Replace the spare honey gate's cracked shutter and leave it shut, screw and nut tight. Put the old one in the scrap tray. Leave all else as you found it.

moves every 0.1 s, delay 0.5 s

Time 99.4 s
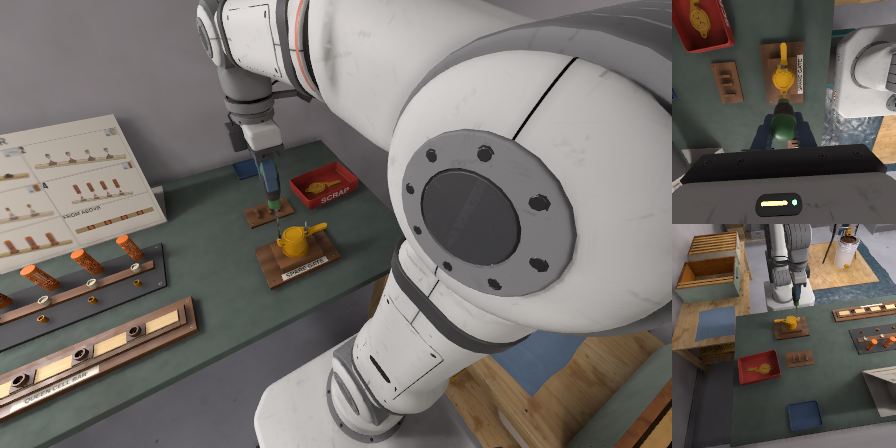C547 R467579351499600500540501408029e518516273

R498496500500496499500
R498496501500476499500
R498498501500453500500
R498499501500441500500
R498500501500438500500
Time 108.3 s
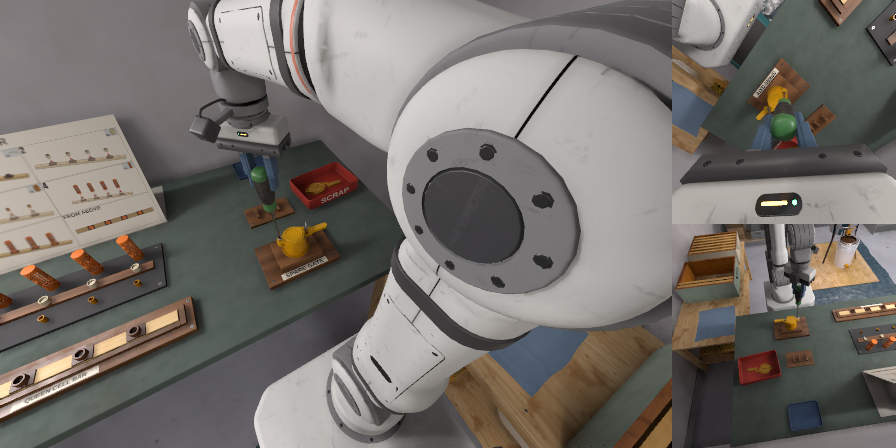C547 R465579349500600500407500536029e518516273

R499495498501479501500
R499497498500453501500
R500500498500440500500
R500501498500438500500
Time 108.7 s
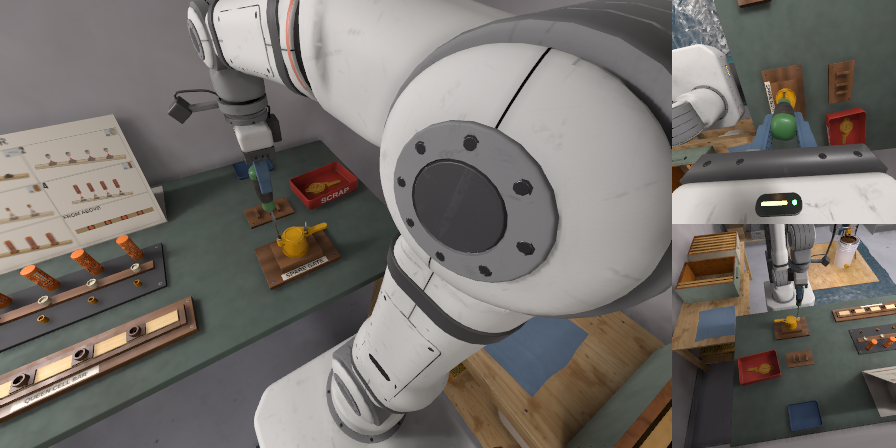C547 R464579350500600500468501595029e517516274

R501500497500438500500
R501500498500438500500
R501500499500437500500
R501500499500437500500
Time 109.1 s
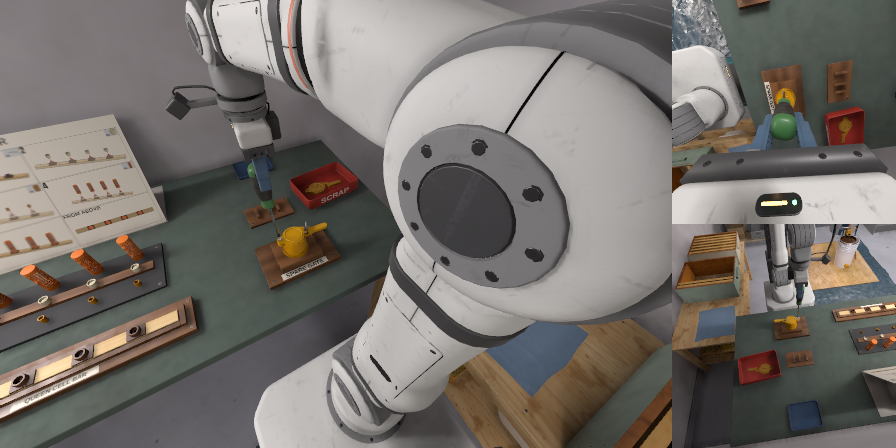C547 R464578350500600500441500580029e518516274

R501500499500438500500
R501500500500438500500
R501500501500437500500
R500500501500437500500
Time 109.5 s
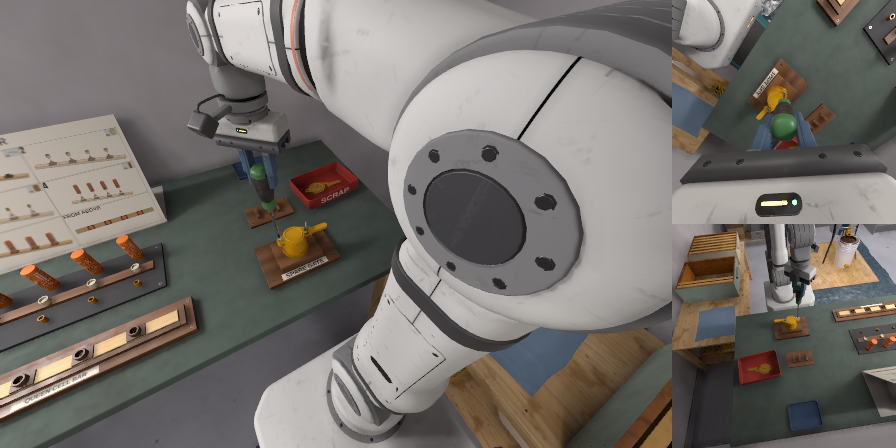C547 R465578349500600500401500516029e518516273

R500501501500438500500
R499501501500438500500
R499500501500437500500
R499500502500437500500
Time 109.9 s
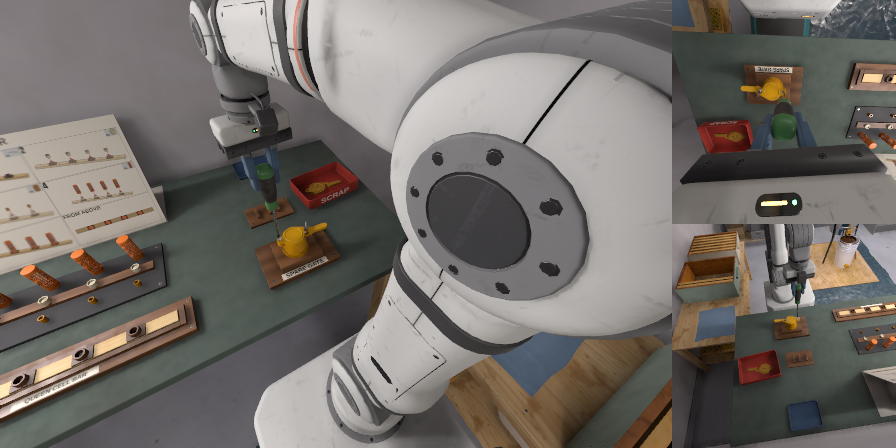C547 R466578349500600500434500425029e518516272

R499500502500437500500
R498500501500438501500
R497500500500438501500
R497500500501438501500
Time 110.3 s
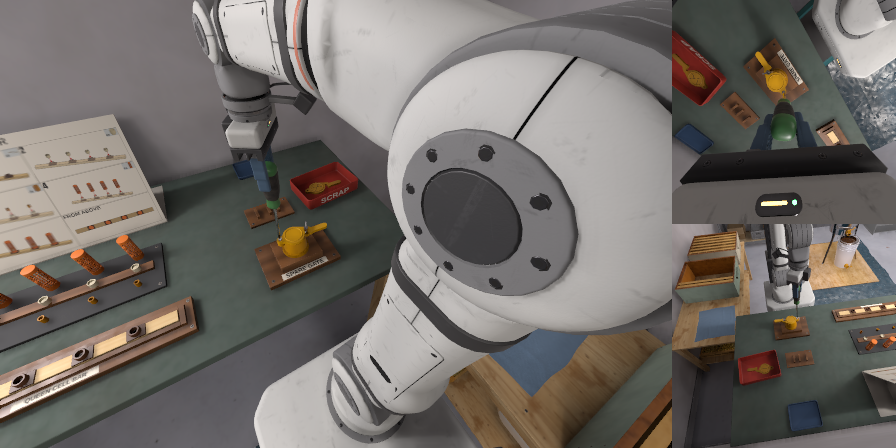C547 R466578350500600500506500400029e518516273

R497501501501437500500
R497502500500441500500
R498504500500462500500
R499505499500485500500
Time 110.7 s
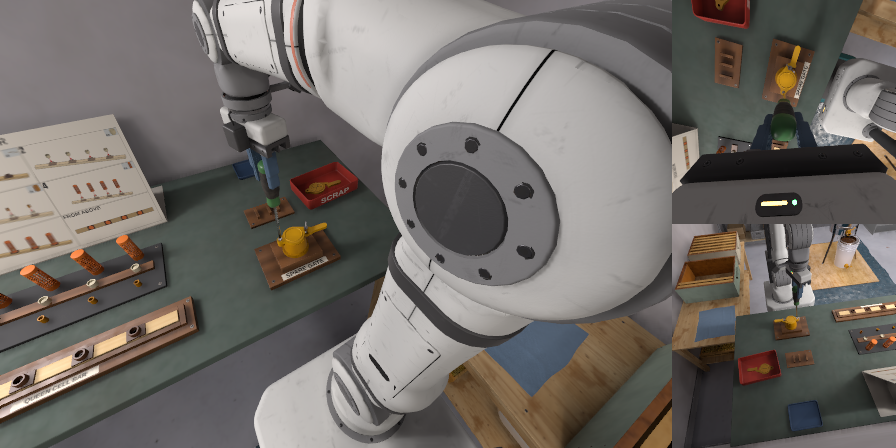C547 R466578351500600500582500442029e518516274

R499504499
hold
hold
R500502499500525500500
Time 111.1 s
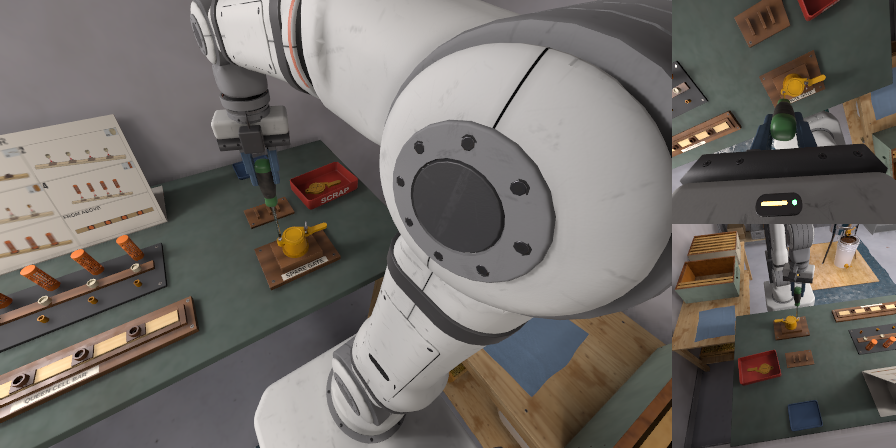C547 R465579351500600500594500533029e517516274

R501502499500550500500
R501502499500562500500
R500502499500563499500
R500502498500564499500
